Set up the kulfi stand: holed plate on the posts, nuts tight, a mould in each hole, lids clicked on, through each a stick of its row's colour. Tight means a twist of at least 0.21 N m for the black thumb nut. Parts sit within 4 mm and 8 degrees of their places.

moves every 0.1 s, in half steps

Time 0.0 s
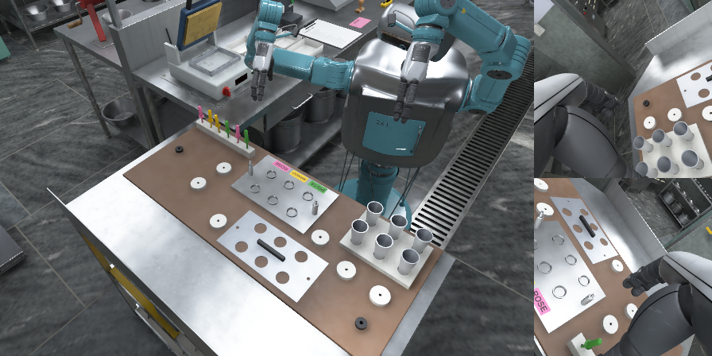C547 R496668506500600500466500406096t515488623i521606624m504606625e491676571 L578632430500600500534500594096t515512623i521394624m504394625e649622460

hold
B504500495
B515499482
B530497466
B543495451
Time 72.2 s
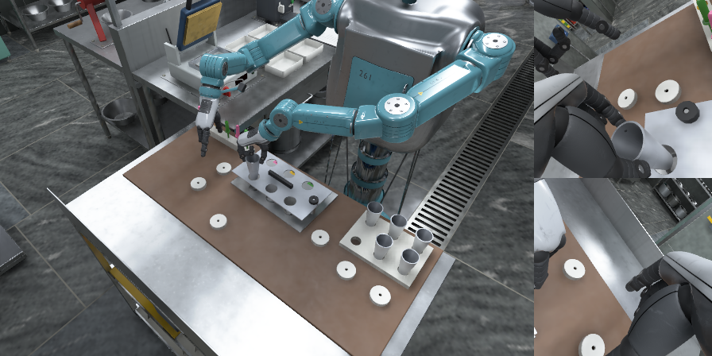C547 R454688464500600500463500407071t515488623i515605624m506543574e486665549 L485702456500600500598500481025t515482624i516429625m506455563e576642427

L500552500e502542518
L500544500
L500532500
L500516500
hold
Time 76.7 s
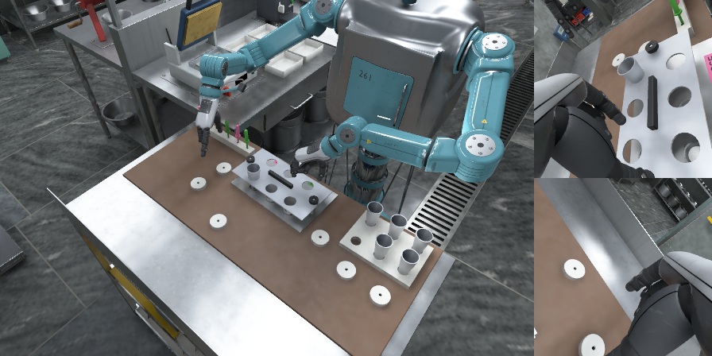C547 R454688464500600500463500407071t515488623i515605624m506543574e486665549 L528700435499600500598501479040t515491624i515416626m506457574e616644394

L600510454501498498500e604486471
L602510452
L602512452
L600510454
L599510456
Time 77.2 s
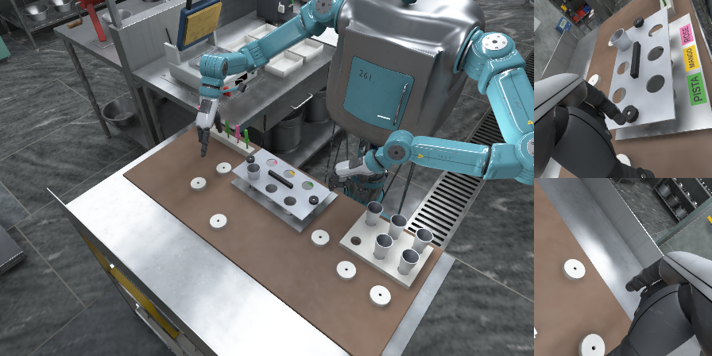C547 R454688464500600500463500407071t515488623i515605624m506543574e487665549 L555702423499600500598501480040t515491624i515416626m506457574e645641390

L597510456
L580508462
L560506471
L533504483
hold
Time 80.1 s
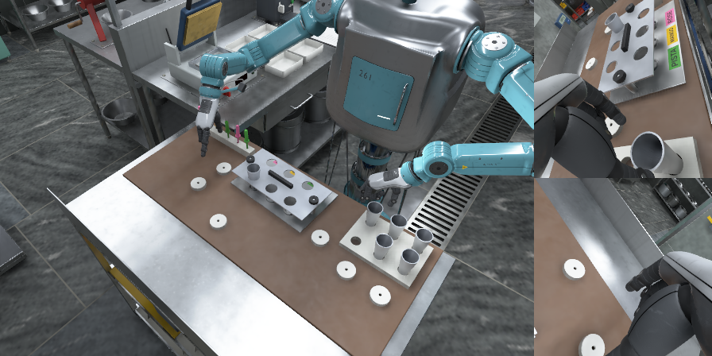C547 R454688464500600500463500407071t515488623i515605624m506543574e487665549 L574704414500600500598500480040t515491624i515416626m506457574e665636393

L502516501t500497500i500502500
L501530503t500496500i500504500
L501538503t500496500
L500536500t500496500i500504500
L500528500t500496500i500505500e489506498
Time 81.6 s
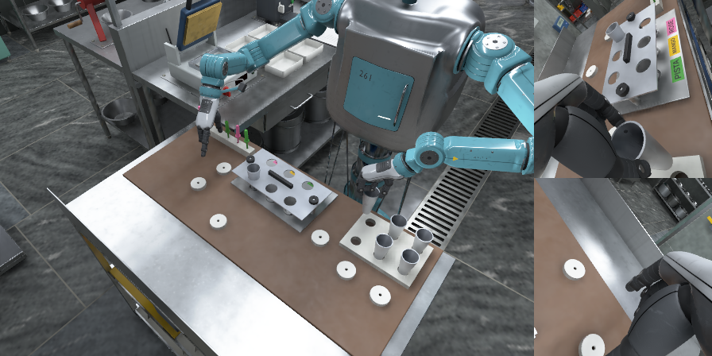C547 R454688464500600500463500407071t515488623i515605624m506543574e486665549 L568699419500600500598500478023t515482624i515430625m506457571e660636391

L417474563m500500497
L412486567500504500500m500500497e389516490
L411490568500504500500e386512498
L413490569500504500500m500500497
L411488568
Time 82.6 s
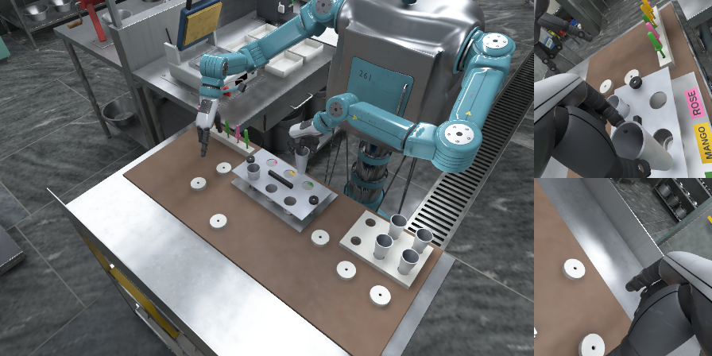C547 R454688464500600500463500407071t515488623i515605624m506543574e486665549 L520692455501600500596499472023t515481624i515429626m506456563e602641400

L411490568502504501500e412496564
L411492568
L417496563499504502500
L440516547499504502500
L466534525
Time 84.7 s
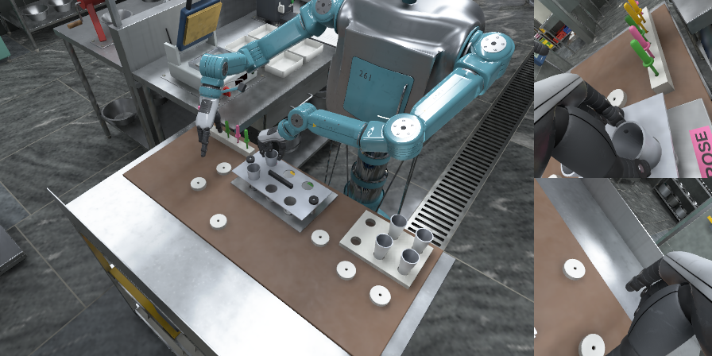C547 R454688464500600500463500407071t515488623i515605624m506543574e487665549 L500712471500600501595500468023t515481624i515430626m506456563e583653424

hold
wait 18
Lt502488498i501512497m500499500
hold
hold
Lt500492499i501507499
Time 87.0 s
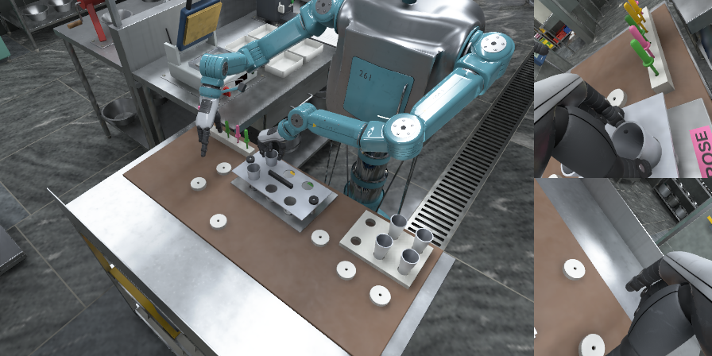C547 R454688464500600500463500407071t515488623i515605624m506543574e486665549 L500712471500600501595500468024t516482624i515430625m506455563e583653423

L500500500500502500500t499499500i500501500
Lt499501500i500499500
Li500499500
Lt500502500i500498500
L500496500t500502500i500498500
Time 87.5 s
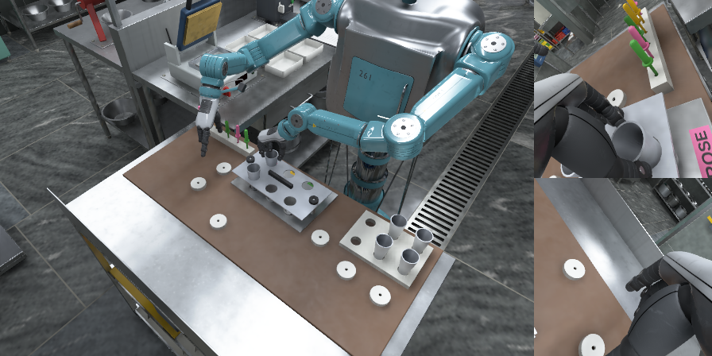C547 R454688464500600500463500407071t515488623i515605624m506543574e486665549 L500712471500600501594500467028t515484625i515427626m506455563e583653423

L503472495t500507500i500491500m500501503
L511448488500496500500t500509500i500488500m500501506
L532446463500494500500t500506500
L554460437501492498500m500500506
L568478420501492498500m500500506
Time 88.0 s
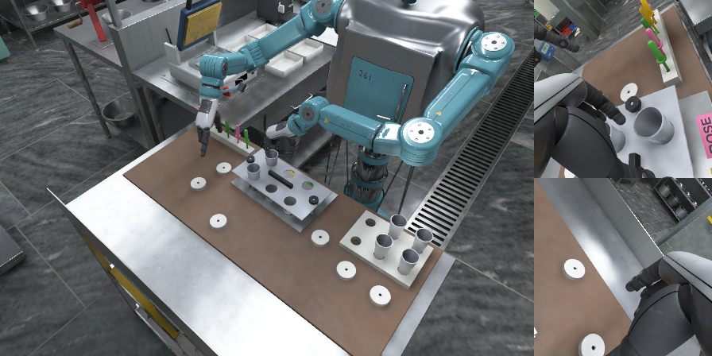C547 R454688464500600500463500407071t515488623i515605624m506543574e487665549 L508701462500600501596501471041t515492625i515415626m506456570e589649414

L576494416500492500500e579492428
L576500416500492500500e585490434
L576502416501494498500
L574502415499494497500
L574502415499492497500
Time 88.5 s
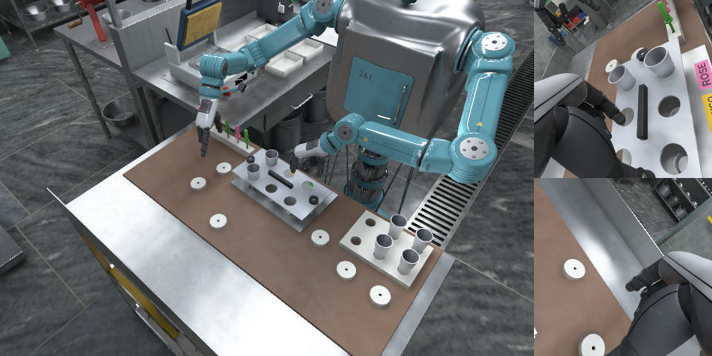C547 R454688464500600500463500407071t515488623i515605624m506543574e487665549 L528701439500600501598501478041t515492625i515415626m506456574e612648397

L576502416501492498500m500501501
L576502416500494500500
L576502416498494499500e593476476
L573502416499492497500e592472482
L573502416501492498500e590474491
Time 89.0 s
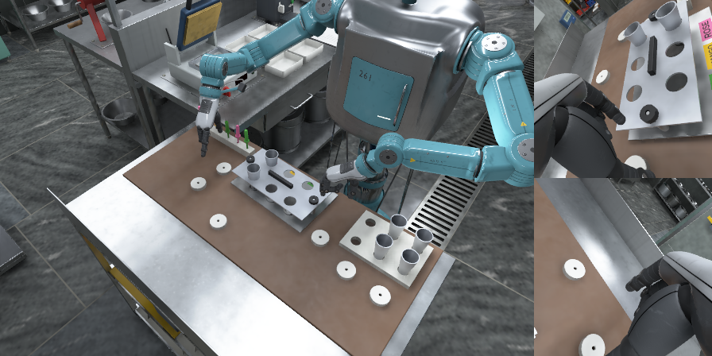C547 R454688464500600500463500407071t515488623i515605624m506543574e486665549 L548701417500600501599500485041t515492625i515415626m506457575e637643390

L573502416500494500500
L574502415498494499500
L574502415498492499500
L574500415500492500500
L571502420500494500500
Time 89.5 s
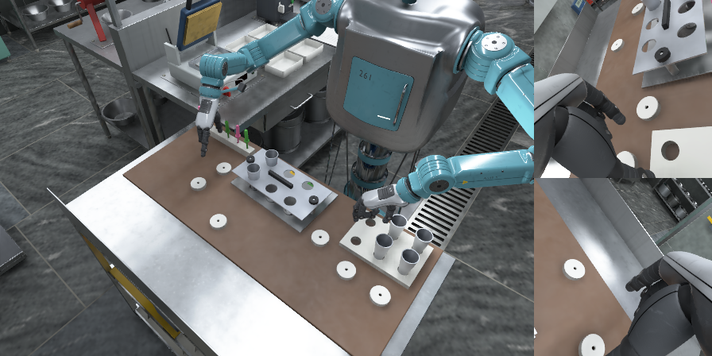C547 R454688464500600500463500407071t515488623i515605624m506543574e487665549 L568701394499600500600501491041t515492625i515415626m506457575e660637391

L555512436501494498500
L538522458499494497500
L519518479
hold
L500500500500500500500
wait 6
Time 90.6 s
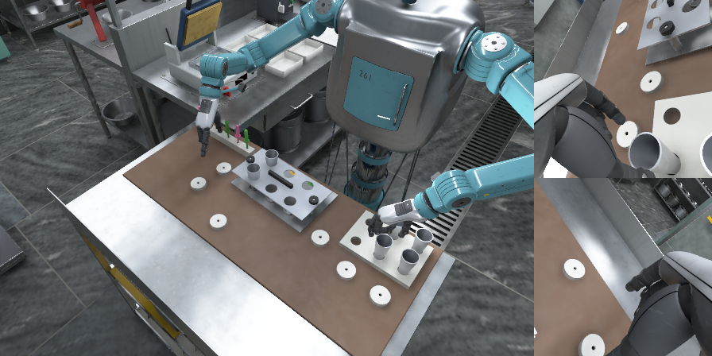C547 R454688464500600500463500407071t515488623i515605624m506543574e487665549 L575704386500600500600500494041t515492625i515415626m506457575e666637393

hold
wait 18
L500516500t500497500i500502500
L500532500t500496500i500504500
L500538500
L498536499t500497500i500504500
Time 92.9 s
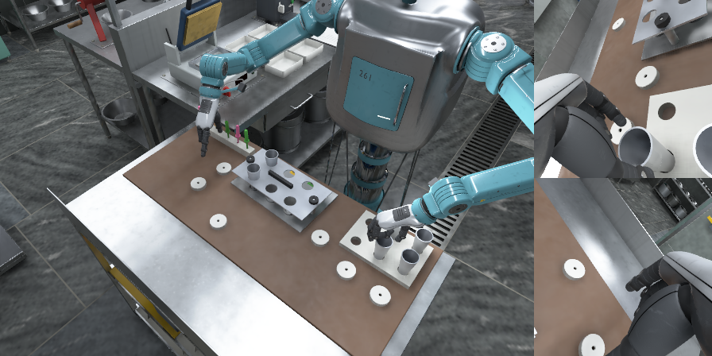C547 R454688464500600500463500407071t515488623i515605624m506543574e487665549 L574710386500600500600500494036t515488625i515418626m506457575e665639394

L500528500t500497500i500504500
L500518500t500497500i500505500e494500498
L500508500t500497500i500505500
Lt500496500i500506500
Lt500496500i500506500
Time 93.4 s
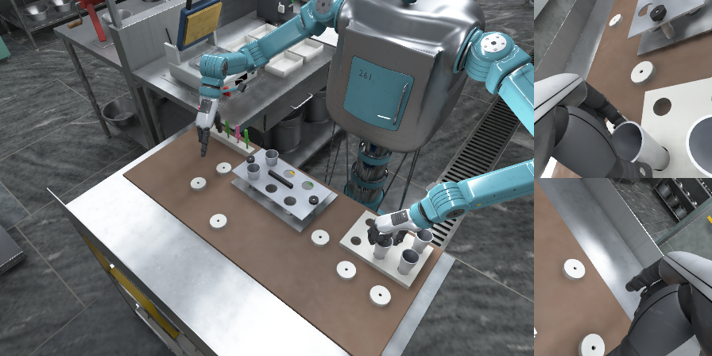C547 R454688464500600500463500407071t515488623i515605624m506543574e487665549 L574714386500600500600500494027t515484625i515426626m506457574e664639393

L500496500t500496500i500506500
L500474500t500500499i500502500
L499448502500502500500t500495499i501506499m500500499
L491424506500504500500t500490499i501510498m500500497
L481412514500504500500t501487498i502512497
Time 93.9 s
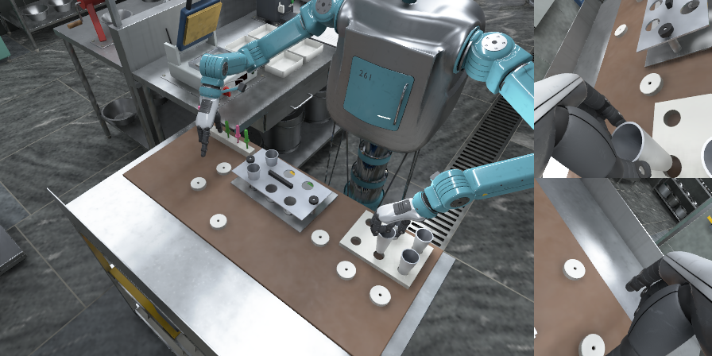C547 R454688464500600500463500407071t515488623i515605624m506543574e487665549 L573702387500600500600500492024t515482624i515429626m506457572e666636393

L459418528500504500500m500500497
L441436545500504500500t501487498i501513497m500500497
L427462555500504500500m500500497e436496481
L420484559500504500500m500500497e423502482
L416498562e412508487
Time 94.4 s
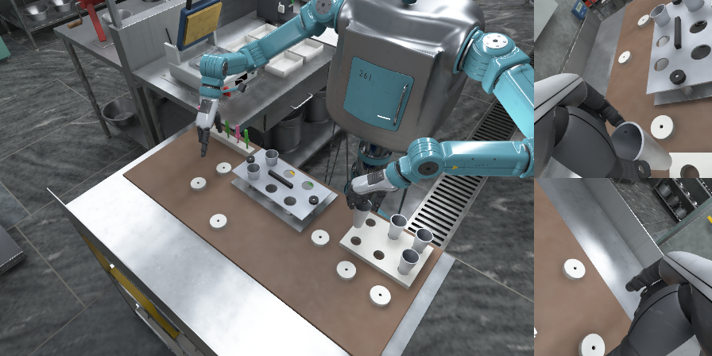C547 R454688464500600500463500407071t515488623i515605624m506543574e487665549 L556690400500600500599500489024t515482624i515429625m506457568e653634389

L415502563502504501500m500500497e411514493
L416504564502504501500e409514499
L417504563500504500500m500500497e407514505
L417504563e406510512
L417504563499502502500
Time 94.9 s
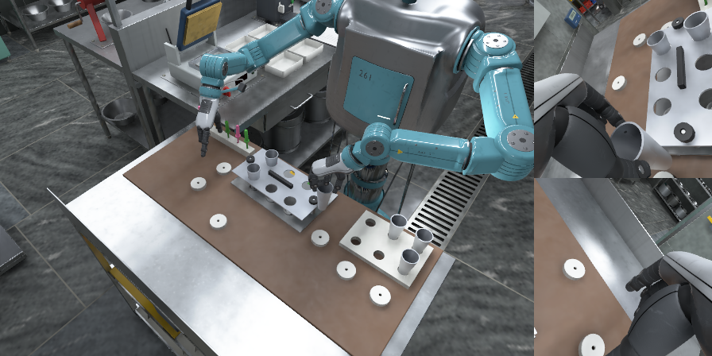C547 R454688464500600500463500407071t515488623i515605624m506543574e487665549 L533691417501600500599499486024t515482624i515429625m506457564e628637390

L417504563499504502500m500499499
L417504563
L417504563502502501500
L417504563500504500500
L417504563e413500550
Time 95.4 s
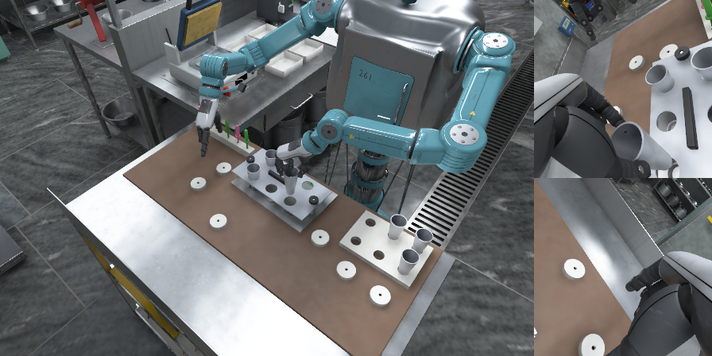C547 R454688464500600500463500407071t515488623i515605624m506543574e487665549 L511692434501600500598499483024t515482624i515429625m506456563e603640399

L421506560499502502500e421498553
L438514545501502503500
L462520528501502503500
L482516512
hold
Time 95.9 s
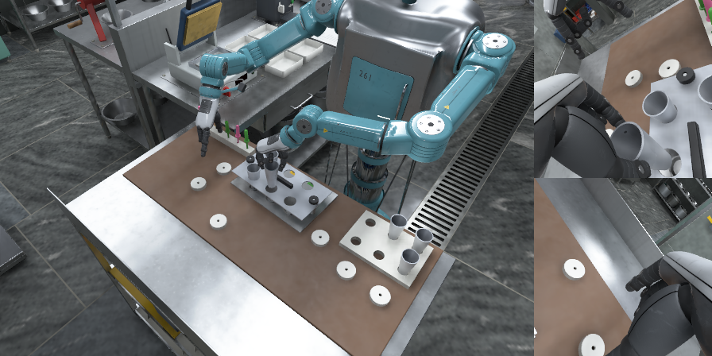C547 R454688464500600500463500407071t515488623i515605624m506543574e486665549 L499696442500600500598500481024t515482624i515429625m506456563e589641409

hold
hold
hold
L500502500
L500508500
L500516500499500497500
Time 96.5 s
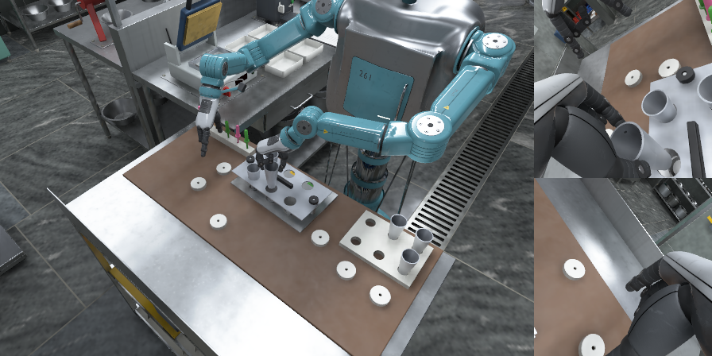C547 R454688464500600500463500407071t515488623i515605624m506543574e486665549 L499697442500600500598500481024t515482624i515429625m506456563e590642409

L500530500
L499544502
L500552500
L500552500
L500544500
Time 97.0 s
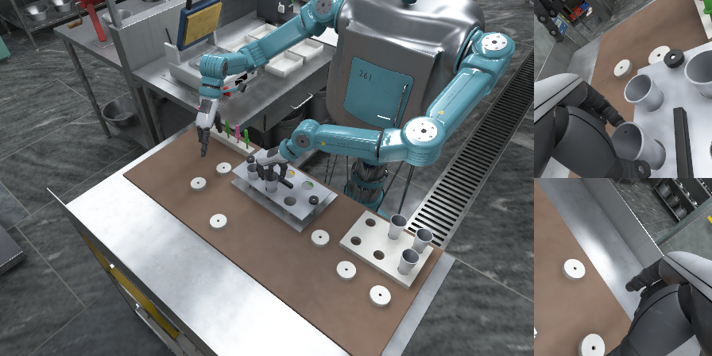C547 R454688464500600500463500407071t515488623i515605624m506543574e486665549 L499709442501600500598499481024t515482624i515429625m506456563e589648412

L500532500
L500516500
hold
hold
hold
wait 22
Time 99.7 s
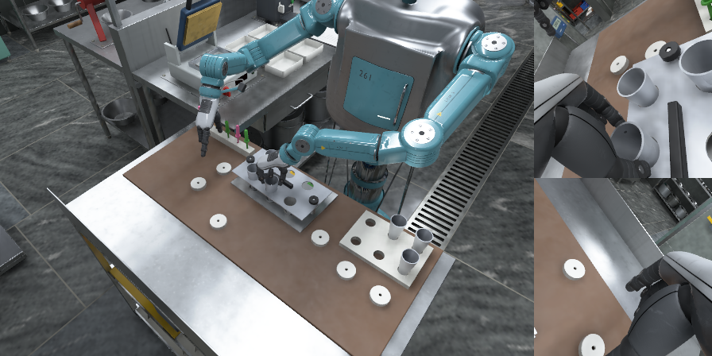C547 R454688464500600500463500407071t515488623i515605624m506543574e486665549 L499712442501600500598499481024t515482624i515429625m506456563e589650413

R502514479t500506502i500498501 L500500500500502500500t502489498i502510498m500499499
R503532459500498500500t500512501i500493501 Lt501495499i501504499
R505546438t500516501i500488501 L498500499500502500500t500501500i500499500m500501500
R506556427500498500500i500488500 Lm500501501
R506560420500496500500t500507501i500490501m500500499 Lt500502500i500499500
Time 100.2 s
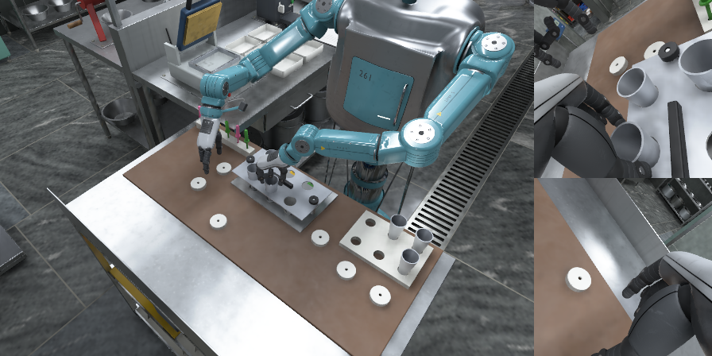C547 R455699450501600501465501406048t515504624i515591625m506543574e488668538 L499712442501600500598499480027t515484624i515428625m506456563e589650414

R506562420t500501500i500499500m500500501 L501496498t500502500i500498500
R506562420499498502500i500499500m500500501 L504472498t500504500i500495500
R507562421499498502500t500500499 L511448495t500509500i500489500m500501505e508468477
R507560421499496502500 L534436484t500507500i500490500m500501507e529462457
R506558422 L562440472t500503500m500501507e553468442
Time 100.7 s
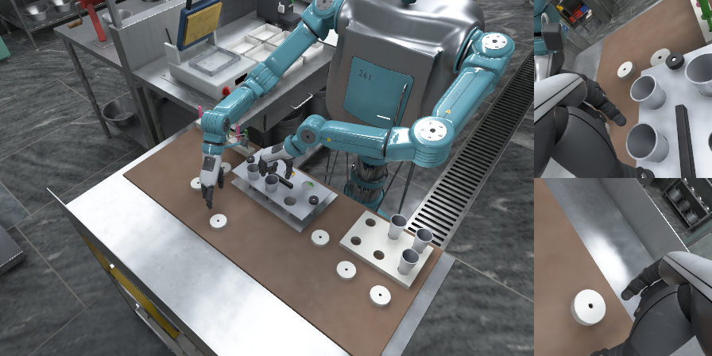C547 R457715429501600501468501405046t515505624i515589625m506543575e494669518 L504701440501600500598499480039t515492624i515417625m506457569e592645408

R506550434 L583464462m500499506e575482437
R504536450 L597490456e589492442
R502520475499498502500 L601504457e597498449
L601508457e601500457
R498502499 L600510454e603498465
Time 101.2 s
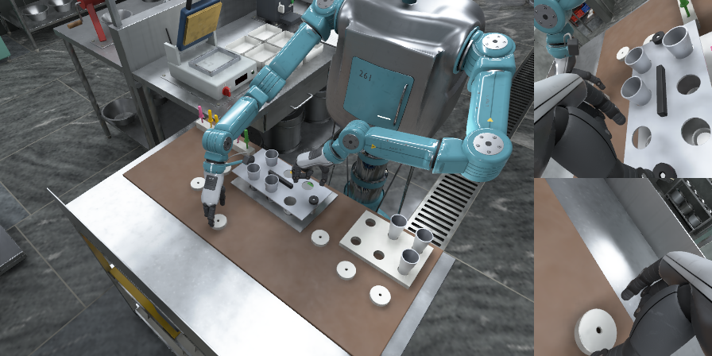C547 R458722420500600500469500405046t515505624i515589625m506543575e498665505 L529699429500600500598500480040t515491624i515416625m506456574e615642394

L600510454e605494472
L600510454500500500500e607492480
L602510455e609488488
L600510454e609484496
L599510456e606482503
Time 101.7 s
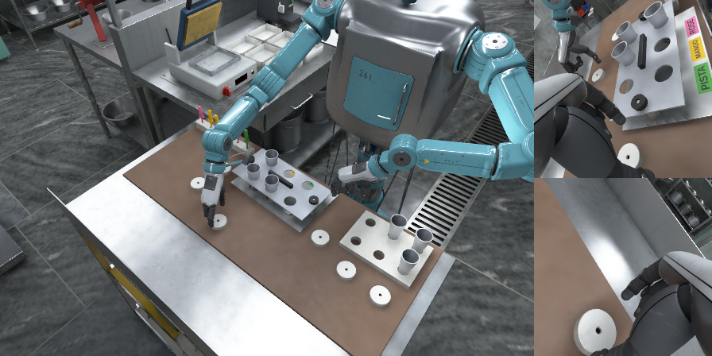C547 R458722420500600500469500405046t515505624i515589625m506543575e498665505 L556701416500600500598500480040t515491624i515416625m506456574e645640389

L599510456e605482512
L599510456e603476518
L599508456
L595506455500498500500
L580508462
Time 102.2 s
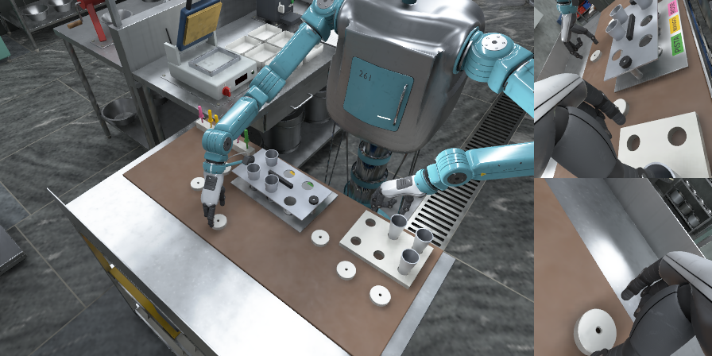C547 R458722420500600500469500405046t515505624i515589625m506543575e498666505 L582703405499600500598501481040t515491624i515416625m506456574e672634395

L559506472
L533504483
hold
hold
hold
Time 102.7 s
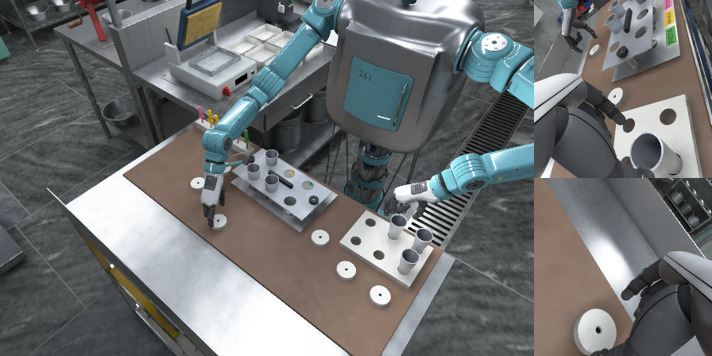C547 R458722420500600500469500405046t515505624i515589625m506543575e498666505 L588704402500600500598500481040t515491624i515416625m506456574e679632399

L500514500t500495500i500505500
L500530500
L500538500t500495500i500505500
L499536502t500496500i500505500
L501528503t500497500i500505500
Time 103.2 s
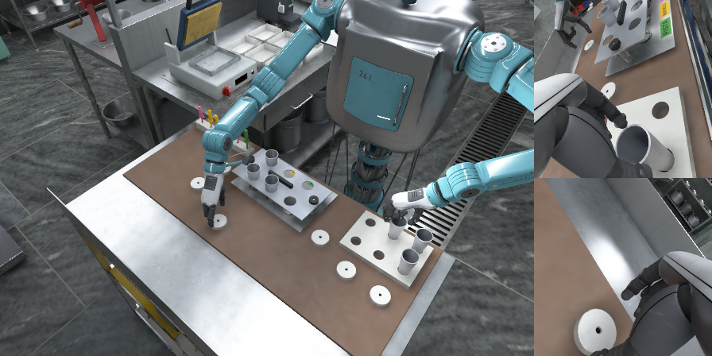C547 R458722420500600500469500405046t515505624i515589625m506543575e498666505 L588712402500600500598500481030t515485624i515423625m506456574e677634398

L502518501t500497500i500505500
Lt500496500i500505500
L498502499t500496500i500505500
Lt500496500i500505500
L500496500t500498500i500503500
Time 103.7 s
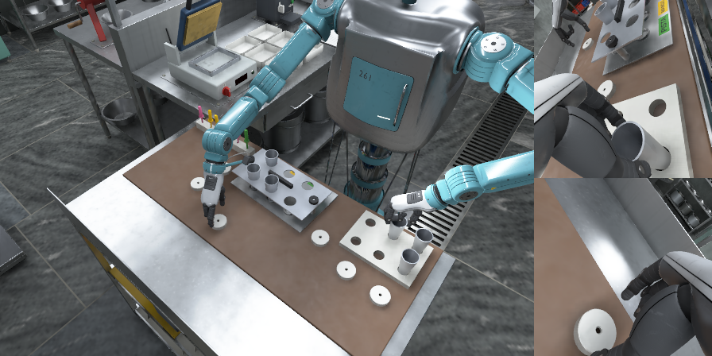C547 R458722420500600500469500405046t515505624i515589625m506543575e498666505 L588714402500600500598500481025t515482624i515428626m506456574e676635398

L500474500t500493499i501507499m500500498
L496448502500498500500t501488498i502511497m500500497
L480430516m500500497
L459428533501496498500t501487498i501513497m500500497
L433452549501496498500i501512498m500500497e447500472
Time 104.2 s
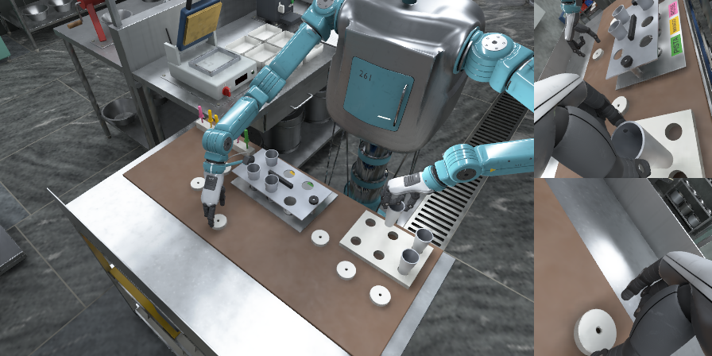C547 R458722420500600500469500405046t515505624i515589625m506543575e498666505 L582699407500600500599500483023t515481624i515429625m507456570e676632397

L420478559500496500500m500500497e420512466
L413490565500496500500m500500497
L412492567500496500500
L412492567500496500500m500500497
L413494565501496503500
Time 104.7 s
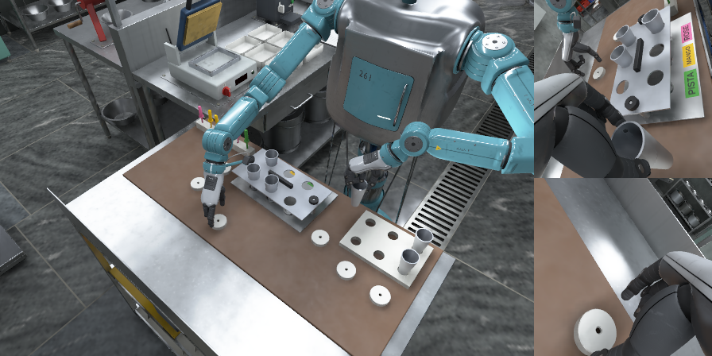C547 R458722420500600500469500405046t515505624i515589625m506543575e498665505 L559696424501600500599499487023t515481624i516429625m507456565e651638390

L413494565501496503500m500500497
L415492566500496500500e385518507
L412492566500496500500e383512516
L413492565499496502500
L415492566499496502500
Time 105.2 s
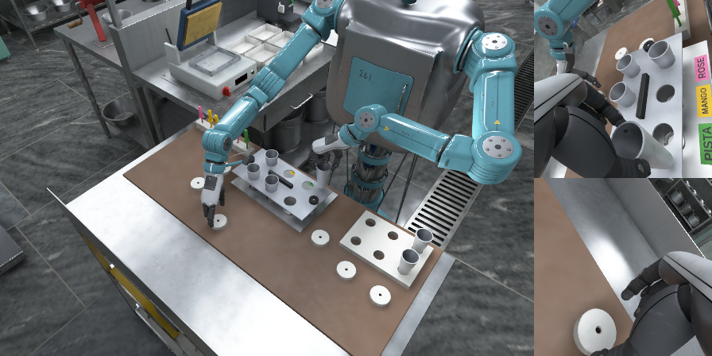C547 R457722420500600500469500405046t515505624i515589625m506543575e498665505 L536694441501600500600499490023t515481624i516429625m507456563e620643393

L415494566
L413494565500496500500
L416494562e410500553
L435504550501496503500e434502545
L459516533
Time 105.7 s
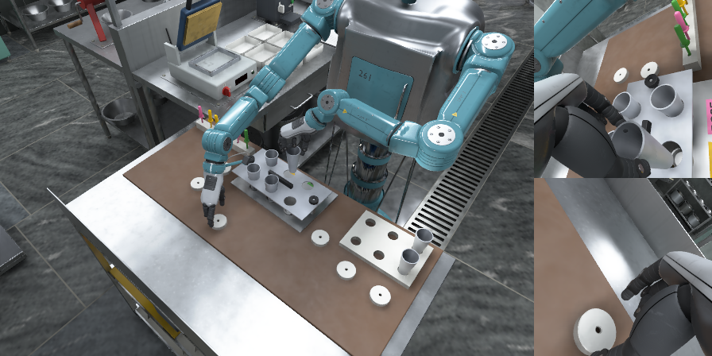C547 R457722420500600500469500405046t515505624i515589625m506543575e498665505 L516694457501600500600499494023t515481624i515429625m507456563e596645405

L481516514
L493506503
hold
hold
L500506500
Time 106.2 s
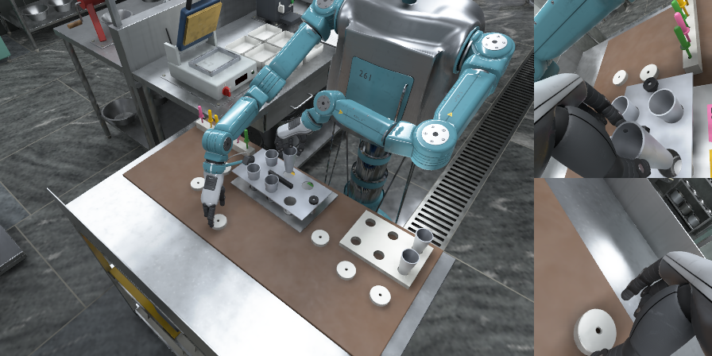C547 R458722420500600500469500405046t515505624i515589625m506543575e498665505 L514696458500600500600500494023t515481624i515429625m507456563e594646408

L500516500497500501500
L500530500
L500542500
L501550498
L501552498
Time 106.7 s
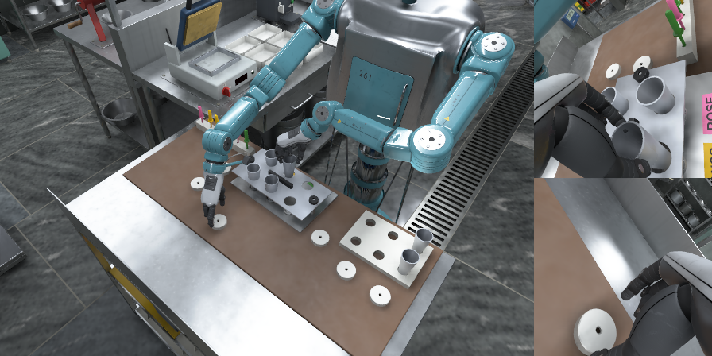C547 R458722420500600500469500405046t515505624i515589625m506543575e498665505 L514706458500600499600500494023t515481624i515429625m507456563e594651409

L500544500
L501532503
L500516500
hold
hold
Lt500494499i500506499
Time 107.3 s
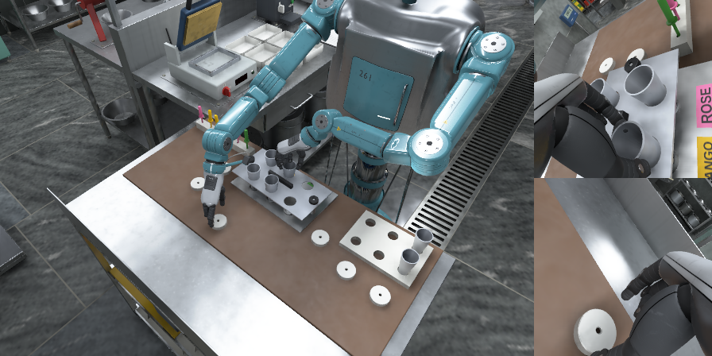C547 R458722420500600500469500405046t515505624i515589625m506543575e498665505 L514711458500600499600500494023t515481624i515429625m507456563e595655411

L500500500500502500500t499500500i500501500
Lt500501500i500499500
Lt500501500i500498500
Lt500502500i500498500
L501496498t500503500i500497500
L503472495t500508500i500491500m500501504e499480490
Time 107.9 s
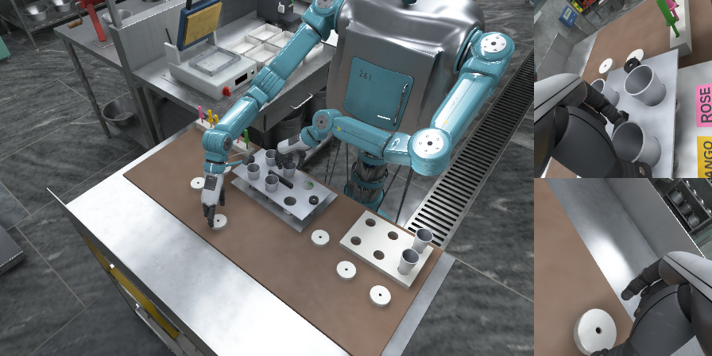C547 R458722420500600500469500405046t515505624i515589625m506543575e498665505 L514711458500600499600500493029t515485624i515425626m507456563e595655411

L511450488500498500500t500508500i500490500m500500506e504468479
L532446463500496500500t500505500m500500506e528468461
L554458440501496498500t500502500m500500506e557474447
L568476423501496498500m500500505e579478442
L573494416m500500504e590484447
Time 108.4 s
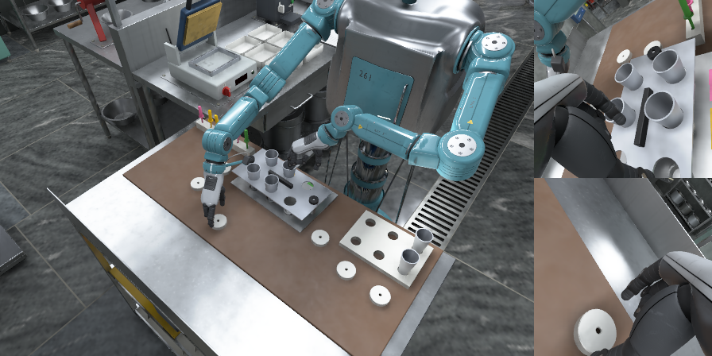C547 R458722420500600500469500405046t515505624i515589625m506543575e498665505 L526700444500600499600500496040t515491624i515416626m507457573e606647400

L573502416500496500500e598486455
L573502416
L574500417501496498500
L574502417501496498500
L573502416
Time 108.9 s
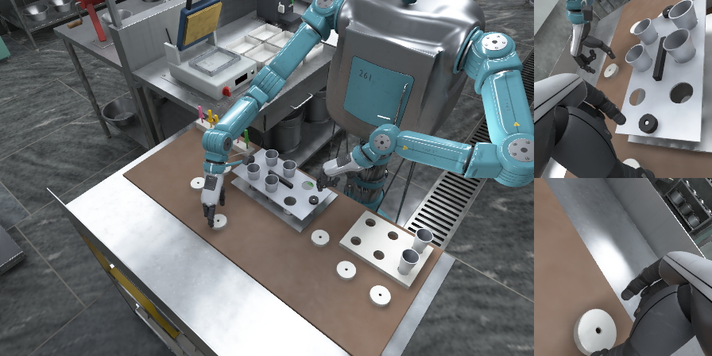C547 R458722420500600500469500405046t515505624i515589625m506543575e498665505 L546701422500600499600500499040t515491624i515416626m507457574e633643390

L573502416500496500500
L573500416e590468498
L574502417501496498500e587466503
L574502415501496498500e580470510
L573502416501496498500
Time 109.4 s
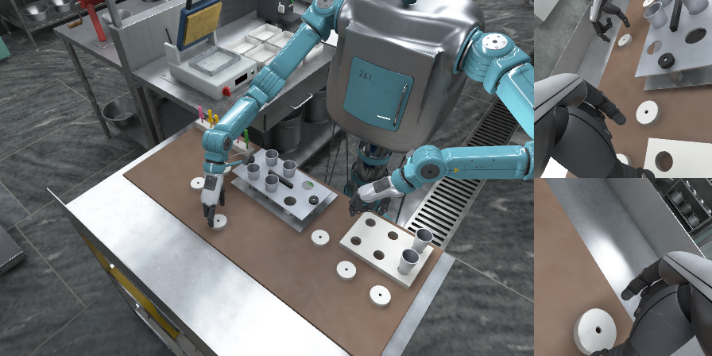C547 R457722420500600500469500405046t515505624i515589625m506543575e498665505 L566701399500600500600500502040t515491624i515416626m507457574e658636391

L573500416500496500500
L574500417498496499500
L574500415498496499500
L569502419
L556514438500498500500
